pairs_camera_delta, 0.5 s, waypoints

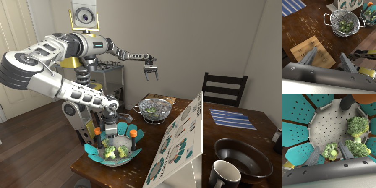R -145 227 627, -8 91 41, 27 42 -87, 61. L 97 -125 1089, 18 94 -30, -96 10 -27, 76. Base. Camera 484, 1 -93 -37

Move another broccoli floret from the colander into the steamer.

R: position x=+0 y=-20 z=-8 | L: position x=+0 y=+0 z=+1 rotation rx=-0.1 ry=+0.5 rz=+0.2 | base forward=+0 left=+0 turn_left=+0.0
